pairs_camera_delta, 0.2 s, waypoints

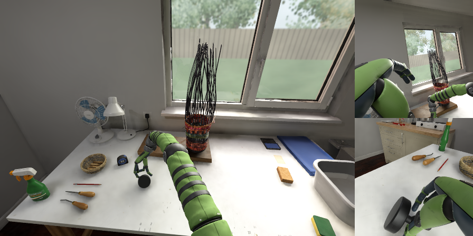R -202 361 986, 19 98 9, -95 20 -25, 35, tips 16 5 146, 15 75 144, 6 34 81. L -560 78 435, 64 42 64, -24 90 -36, 118, tips 15 27 141, 23 -110 144, 6 -110 144. Head -40 29. Camera 840, 0 -87 -49

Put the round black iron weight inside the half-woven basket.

R: position x=+4 y=+29 z=+0 rotation rx=+0.0 ry=+0.2 rz=+0.3 grip=-1 thumb thumb_x=-1 thumb_y=+1 thumb_z=+0 index index_x=+0 index_y=+0 index_z=-1 middle middle_x=+0 middle_y=-1 middle_z=-1 | L: position x=-1 y=+0 z=+0
